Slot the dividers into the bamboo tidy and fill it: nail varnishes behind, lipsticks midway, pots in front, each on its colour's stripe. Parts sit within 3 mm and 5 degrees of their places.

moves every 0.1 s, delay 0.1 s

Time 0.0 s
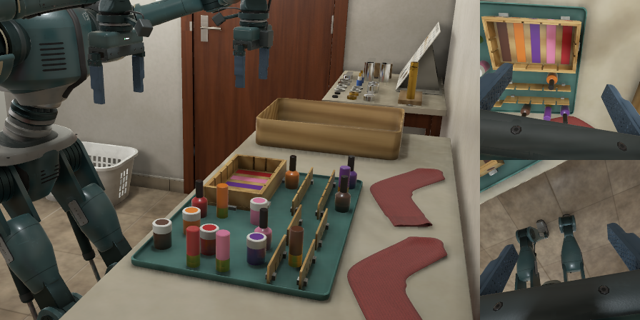C519 R441562526500600501453501412110e383517478 L508565578499600500547500588110e484518649

hold
B501499500
B505495500
B510490500
B515484500
B519480501
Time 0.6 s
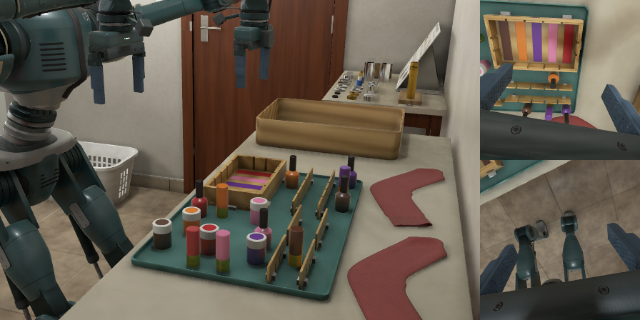C519 R442562523500600501453501412110e385517474 L509565575499600500547500588110e485518644

B523475501
B526472501
B529468500
B532466501
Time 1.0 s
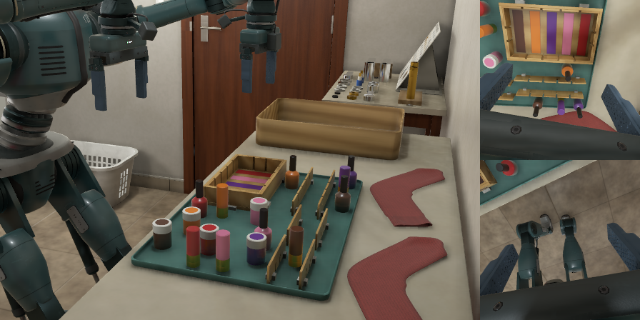C519 R446562509500600501454501411110e389517459 L513565561499600500547500588110e489518629

B535463501
B536462501
B536462501
B536462501
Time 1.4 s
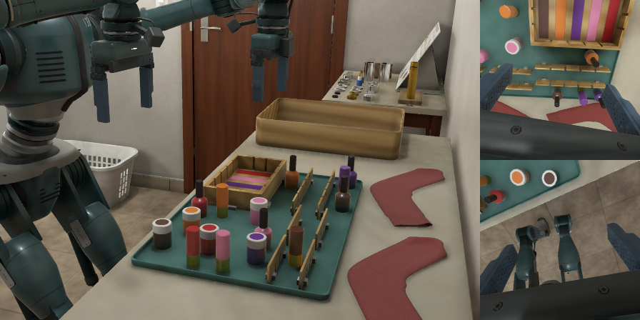C519 R452562489500600501454501411110e395517438 L518565541499600500547500588110e495518609

B535462501
B534464501
B532467501
B529469500
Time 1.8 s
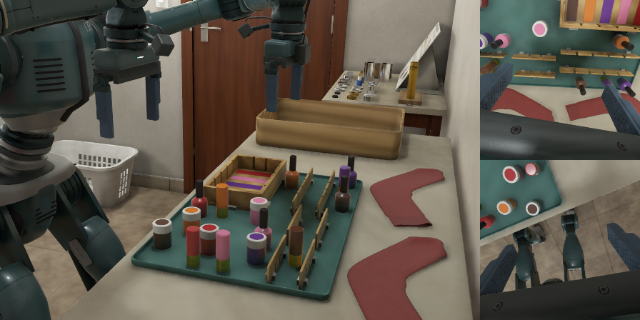C519 R458562468500600501454501411110e401517418 L524565521499600501547500588110e500518589

B525472500
B522476501
B518481501
B513486500
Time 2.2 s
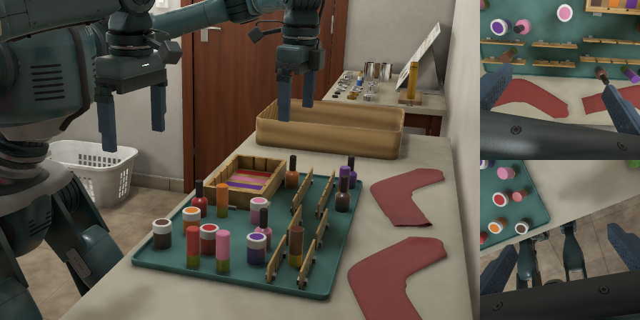C519 R462562454500600501454501411110e405517404 L528565506499600501546500589110e504518575

B508491500
hold
hold
hold
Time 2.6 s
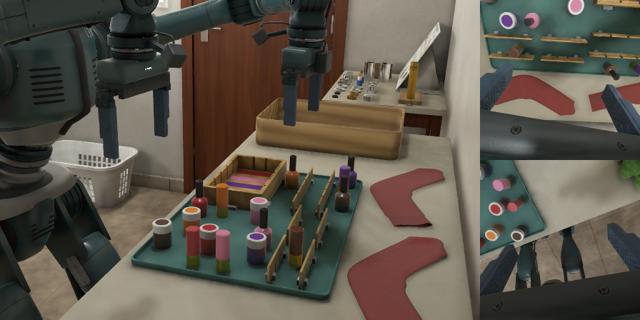C519 R463562449500600501454501411110e406517401 L529565502499600501546500589110e505518572

R495500497 L500500500500500500460
R489500492 L500500499500500500460
R479500485 L500500500500500500460
R471500480 L500500500500500500460
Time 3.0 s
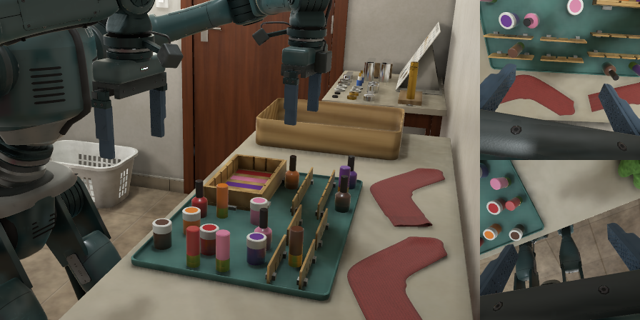C519 R461562448500600501454501411110e404518400 L529565502499600501546500589098e505518573

R465500475 L500500500500500500460
R462500473 L499500500500500500460
R460500472 L500500500
R460500472
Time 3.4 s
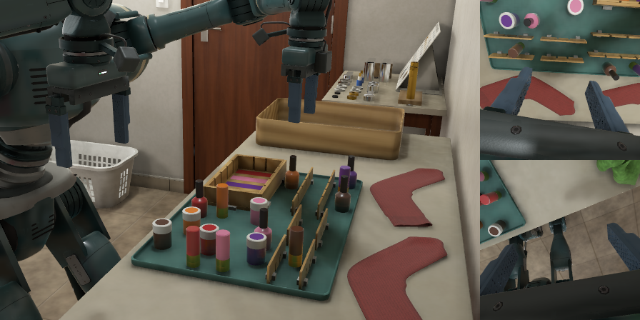C519 R445562437500600501454501411110e382524394 L529565502499600500546500589058e505518573

R462500474
R467500477
R475500483
R484500489
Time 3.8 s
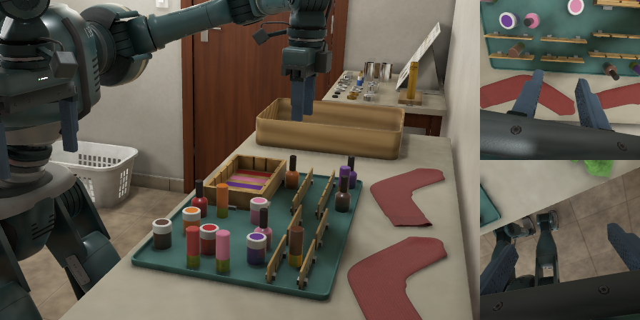C519 R432562428500600501454501411110e368529394 L529565502499600500546500589040e505518572

R493500495
hold
hold
hold
hold
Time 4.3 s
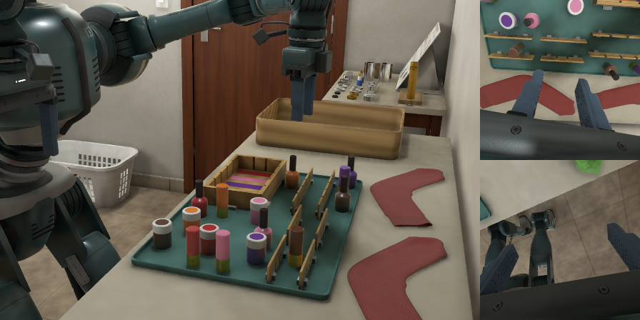C519 R428562425500600501454501411110e363531394 L529565502499600500546500589040e505518572

R501500499
L500500499
hold
hold
hold
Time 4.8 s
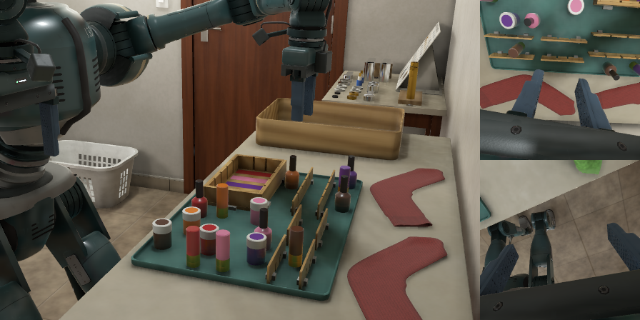C519 R428562425500600501454501411110e363531394 L529565502499600500546500589040e505518572

hold
L501500500500500499500
L503502500500500498500
L506504499500501496500
L509506497499502494500
L512507496499503491500
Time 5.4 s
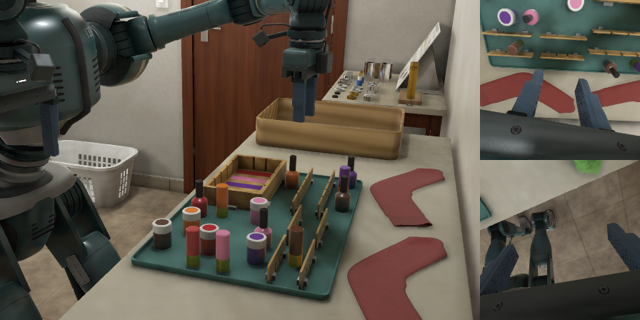C519 R428562425500600501454501411110e363531394 L531566502503600500547498588040e505518572

L515508495499503489500
L518509494498504487500
L520509492497506485500
L521509490497508484500
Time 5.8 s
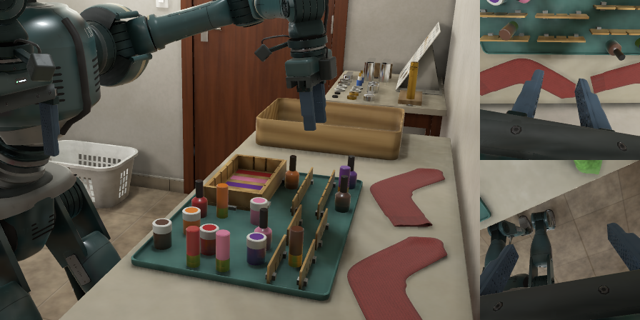C519 R428562425500600501454501411110e363531394 L538569499520598497551492586040e505519573

L522508487497509482500
L522506484497511480500
L520503482496514479500
L517502479496517478500
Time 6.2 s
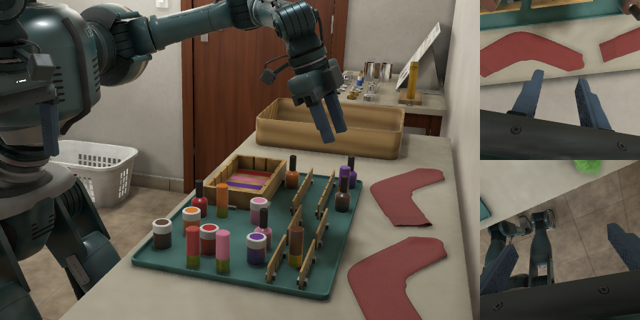C519 R428562425500600501454501411110e363531394 L547572493544589488560481578040e506521574

L513499475496520477500
L508496470496523476500
L502492466495526476500
L495488464495529476500
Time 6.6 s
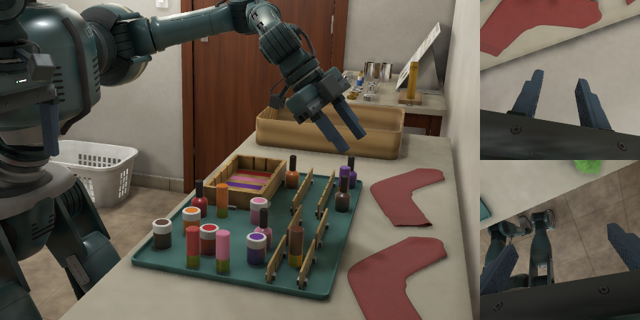C519 R428562425500600501454501411110e363531394 L551572482563570466572463559040e506524575

L489481463495531474500e501506507
L487471464495534471500
L486460468495536468500
L485454475496536465500
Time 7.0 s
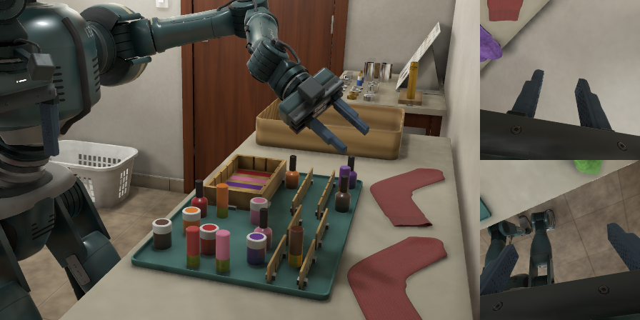C519 R428562425500600501454501411110e363531394 L547563467561541432573438528040e507527579

R500500500 L481455483498535461500
L475463491501534459500
L469473498503533457500
L466483505505531456500
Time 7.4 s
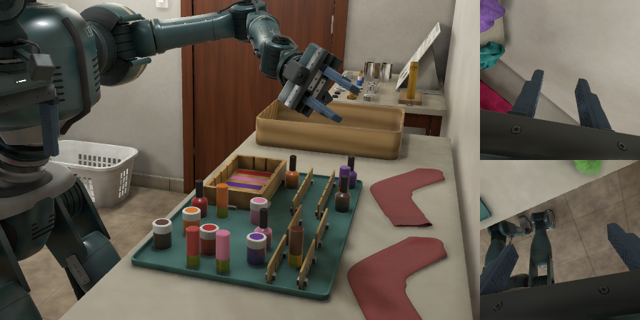C519 R428562425500600501454501411110e363531394 L540547461538515409542409502040e506529585

L465496512507530456500
L467508519510529456500
L471519525512528457500e496509517
Re499497501 L477528530514527458500e496510517
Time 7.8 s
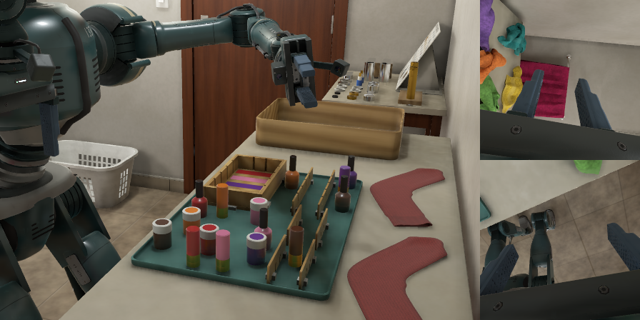C519 R428562425500600501454501411110e363531394 L525544465502512401477403488040e505533593

L484537535516526460500e495509517
L491541541518525463500e495507515
L498545546520524465500e495507514
L505545550521522468500e494505515
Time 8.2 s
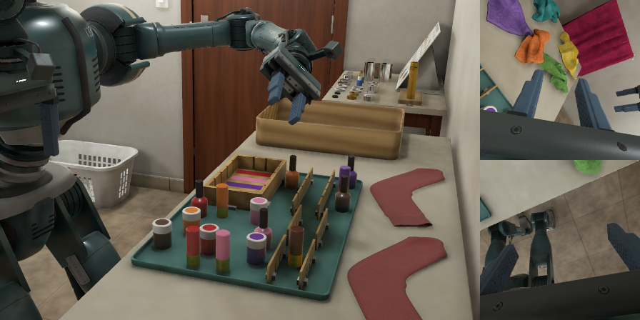C519 R428562425500600501454501411110e363531394 L518560483478543413420441491040e502537601

L510543553522520471500e495505512
L514539556523519475500e494504513
L517535558524517478500e495505511
L520530558523515481500e495503510
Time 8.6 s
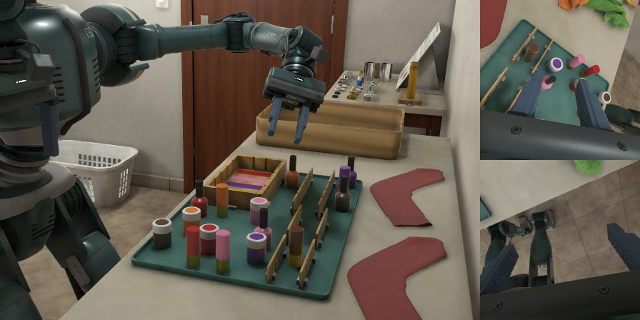C519 R428562425500600501454501411110e363531394 L523578505480576438402479505040e500539607

L520525557523513484500e495503510
L518519555522511487500e495501509
L517514552521509489500e495501509
L515509548519507491500e496501507
